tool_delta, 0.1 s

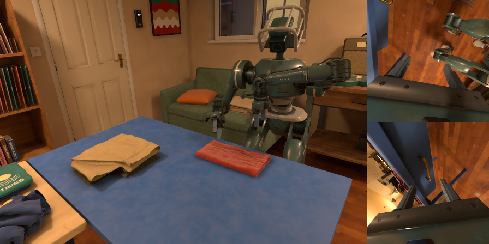R 156 559 1175, -14 54 -83, 38 80 46, 63. L 362 461 1095, 4 100 5, 60 -7 80, 84. Base. Camera 1311, -2 37 93, 100 6 0

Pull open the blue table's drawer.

R508507512514492492496 L500500500 B500500500
